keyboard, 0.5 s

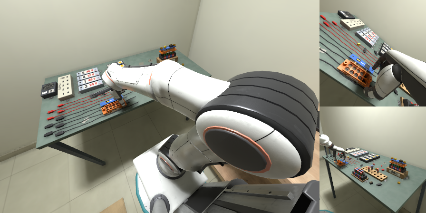R -255 517 449, 0 100 4, -54 -4 84, 50, tips 21 18 177, 21 115 178, 9 62 105, -14 57 94, -30 56 84. Base. Camera 588, 0 80 60, 100 0 0

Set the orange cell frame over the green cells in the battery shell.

> a40 f9 s24 e1
